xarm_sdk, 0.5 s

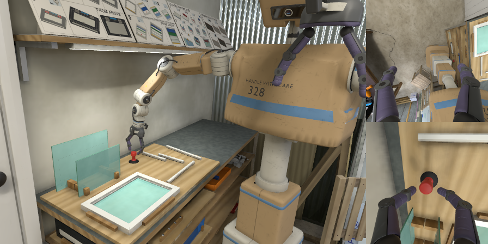R 203 -691 84, 7 -15 -99, -26 95 -16, 45, tips 0 -31 146, 0 30 147. L 394 210 564, 0 0 -100, 0 -100 0, 126, tips 0 75 146, 0 -74 147. Base. Camera 879 355 607, -68 -68 -28, -72 70 4
right.set_servo_cartesian([203.3, -690.6, 83.8, -170.6, 1.4, -164.6])
right.set_gripper_position(302)
right.move_thumb(0.0, -31.3, 146.1)
right.move_index(0.0, 30.1, 146.5)
left.set_servo_cartesian([394.4, 210.1, 564.0, -180.0, 0.1, 0.0])
left.set_gripper_position(850)
left.move_thumb(0.0, 74.6, 146.0)
left.move_index(0.0, -74.0, 146.6)
base.move(0.0, 0.0, 0.0)

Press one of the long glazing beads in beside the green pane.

right.set_servo_cartesian([203.5, -690.3, 98.6, -170.7, 1.3, -164.6])
right.move_thumb(0.0, -32.1, 145.7)
right.move_index(0.0, 29.4, 145.8)
left.set_servo_cartesian([394.1, 210.2, 564.0, -180.0, 0.1, 0.0])
base.move(0.1, 0.0, 0.0)
